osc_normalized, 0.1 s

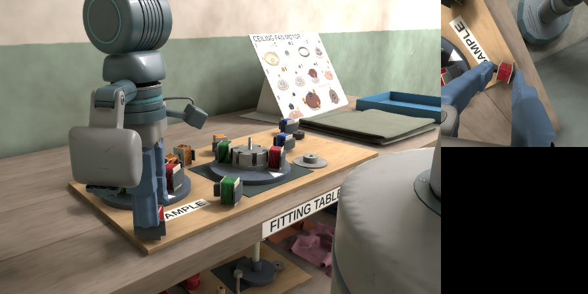R 401 142 53, -1 -1 -100, -73 68 0, 39. Camera -17 343 292, 75 -59 -31, -62 -78 -1

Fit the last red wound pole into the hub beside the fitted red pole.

[0.002, 0.000, -0.003, 0.000, 0.000, 0.000, 0.14]
